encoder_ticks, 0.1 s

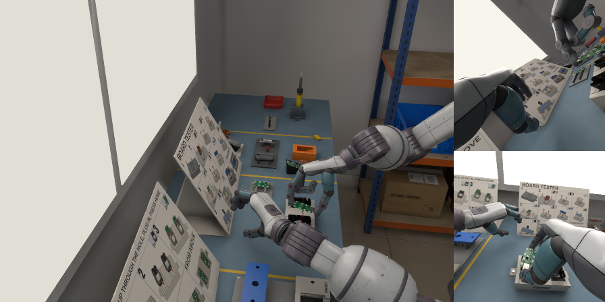R joints 54 26 -48 123 5 -80 79, 664 35 898, 24 41 -88, 96 -24 15, 37, tips 21 18 153, 22 97 154, 8 55 81. L joints 46 26 -17 95 77 -36 -56, 829 119 889, 59 -40 -70, -40 61 -68, 57, tips 21 -19 153, 30 -97 155, 5 -97 154. Torso joints 462. Base. Camera 709 1096 1660, 15 -86 -49, -99 -17 0
2657,2349,1499,3448,2110,1138,2951,37,21,18,153,22,97,154,8,55,81,2567,2341,1856,3130,2928,1639,1412,57,21,-19,153,30,-97,155,5,-97,154,462,0,0,2048

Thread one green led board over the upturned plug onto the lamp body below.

2657,2349,1499,3446,2110,1140,2951,22,22,23,152,22,92,154,8,55,82,2567,2341,1856,3130,2929,1639,1412,57,21,-19,153,30,-97,155,5,-97,155,462,0,0,2048
